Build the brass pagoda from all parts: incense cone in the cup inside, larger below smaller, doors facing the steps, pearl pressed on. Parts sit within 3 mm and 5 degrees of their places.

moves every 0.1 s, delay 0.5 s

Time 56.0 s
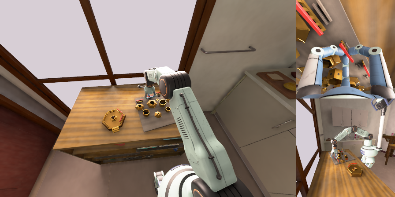C550 R503671394501600500568499573010t500487632i512507633m490506632e525568321 E494550

R500489499
R497484498
R492482496m509499495
R481481491
R470483484500499500500
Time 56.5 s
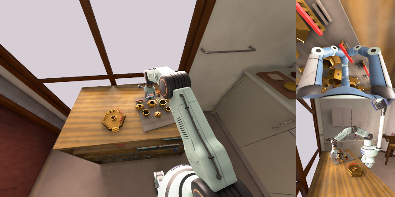C550 R503671394501600500568499573004t500490630i510506632m493502629e525568321 E494550

R459484479
R454487477i487491489m510500495
R452490476501499501500
R452492476
R452494476500499500500
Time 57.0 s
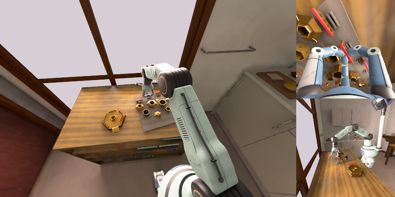C550 R495662390501600501568499574004t500490631i510506632m493502630e521561317 E494550

R452496475500499500500
R452498475i487490489m510501495
R452498476501499501500
R452501476
R453503476500499501500
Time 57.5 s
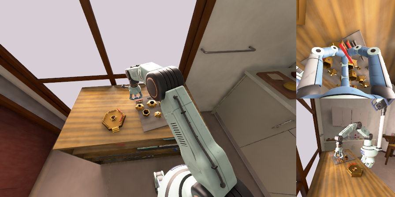C550 R469656378500600502567499575004t500490631i510506632m493502630e509557309 E494550

R454506477500499500500
R457508478501499500500t500507496m510502496
R466511483
R476512488500499501500
R487513494
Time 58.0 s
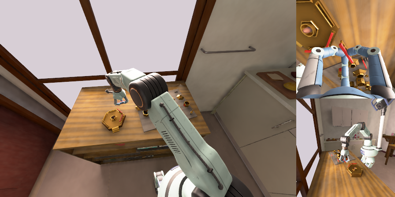C550 R443656364500600503565498576004t500490631i511506632m493502630e496561302 E494550

R496512498t500506495i486493489m509496492
R500509500
R501506500
R500503500
hold
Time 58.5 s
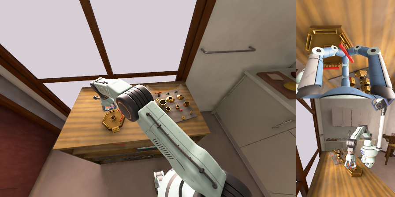C550 R427662357500600503564498577003t500491631i511506632m493503630e487570299 E494550

R500500500
hold
hold
R500500500502499500500t500506496i487491490m510498493
R500500501504498500500
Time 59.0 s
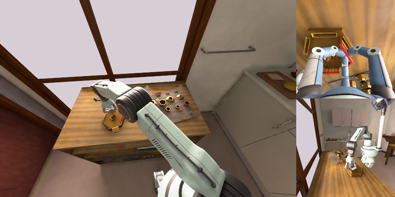C550 R427665356499600503564498577003t500491630i510506632m493502630e486572299 E494550

R500501501506498500500
R500502501507497501500
R499503501508497501500
R499505500507497500500
R499506500505498500500
R500506500
R500505501
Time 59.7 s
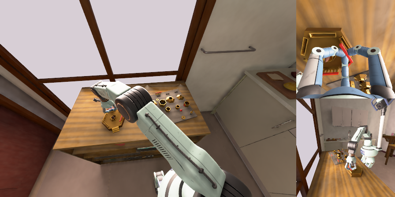C550 R427666357499600510562493578003t500491630i511506632m493502630e487568297 E494550

R500506500
R500507500
R499506500
R500505500
R500505500t500505497i487491489m510499495
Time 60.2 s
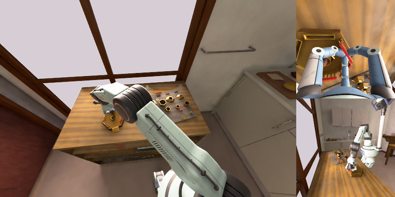C550 R426668357498598519559486579003t500491630i511506632m493502629e486566296 E494550

R500506500
R500506500
hold
hold
R500504500t500502499i493495495m505499498
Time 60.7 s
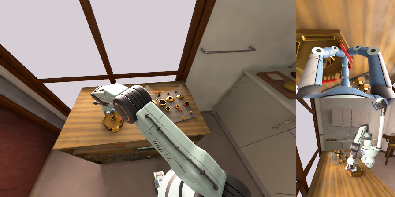C550 R426669358498598519559486579003t500491629i511506632m493502629e486567297 E494550

R500502500t500500501i499500500m501500500
R500501500t500498500i501501500m498501500
R500500500t500496500i503502500m496502500
R500498500t500491500i506503499m492506501
R500494501t500489503i506503500m490508503
R500490501t500493502i504502500m493506503
R502488501t500497502
R509487504
R518486509498501500500
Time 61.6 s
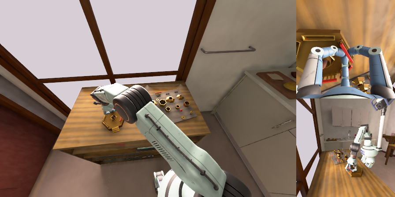C550 R426669357498598519559486579007t500489630i513507632m491502629e486567296 E494550

R530489515497502500500
R540493520496503500500
R546496523495503500500
R548499523495503499500
R548502523495504499500
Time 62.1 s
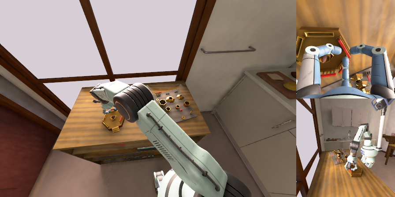C550 R429663359498598518559487579024t500480632i518510632m483509632e489562297 E494550

R548503523495504499500
R548504524495503500500
R547505524496503500500
R542505521496503499500
R535505517497503499500
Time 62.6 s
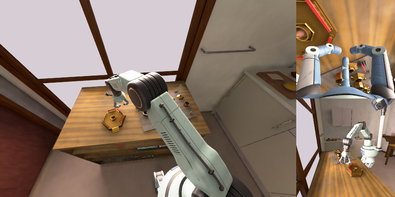C550 R452661369499599510564493577024t500480632i518510632m483510632e502557304 E494550

R523505511498502499500
R512503506
R504503502
R501504500
R500503500
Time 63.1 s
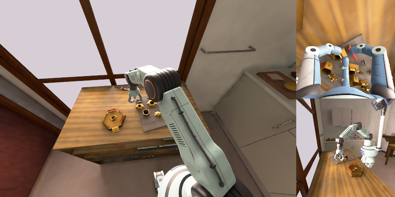C550 R476663381500600502568499573024t500480632i518510632m483510632e513560313 E494550

R500502500
hold
hold
hold
R500505499499500500500
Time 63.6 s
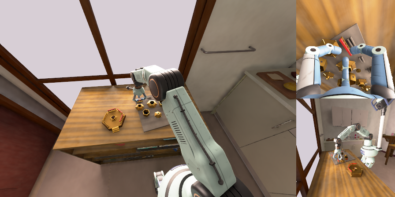C550 R481665383500600501569499572024t500480632i518510632m483510632e514561314 E494550

R500510498
R500512499
R500511500500499500500
R500509500
R500507500
